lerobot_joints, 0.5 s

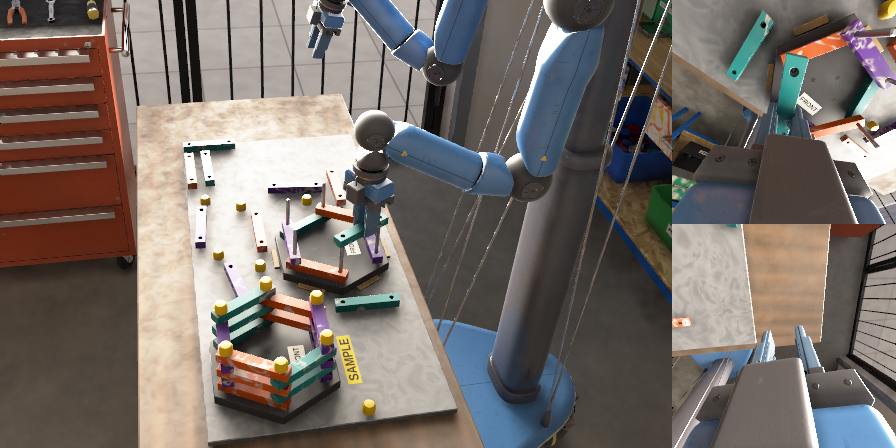R joints 35 3 127 0 -114 -45, 397 -438 1114, 24 -16 -96, 15 -97 20, 32. L joints -9 -3 118 0 -114 39, 401 166 1021, 1 0 -100, 50 -87 1, 21. Torso joints 845. Base. Camera 743 1385 2020, -18 -76 -62, -98 19 4
{"right_j1.pos": 35.2, "right_j2.pos": 3.4, "right_j3.pos": 127.2, "right_j4.pos": 0.3, "right_j5.pos": -114.1, "right_j6.pos": -45.1, "right_grip.pos": 34, "left_j1.pos": -8.7, "left_j2.pos": -3.0, "left_j3.pos": 117.8, "left_j4.pos": 0.0, "left_j5.pos": -114.1, "left_j6.pos": 38.5, "left_grip.pos": 22, "t1.pos": 845.0, "forward.pos": 0.0, "left.pos": 0.0, "turn_left.pos": 0.0}

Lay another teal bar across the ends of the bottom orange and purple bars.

{"right_j1.pos": 35.2, "right_j2.pos": 3.5, "right_j3.pos": 127.2, "right_j4.pos": 0.3, "right_j5.pos": -114.1, "right_j6.pos": -45.1, "right_grip.pos": 34, "left_j1.pos": -8.7, "left_j2.pos": -3.1, "left_j3.pos": 116.2, "left_j4.pos": 0.1, "left_j5.pos": -113.0, "left_j6.pos": 38.5, "left_grip.pos": 0, "t1.pos": 845.0, "forward.pos": -0.1, "left.pos": 0.2, "turn_left.pos": 0.0}
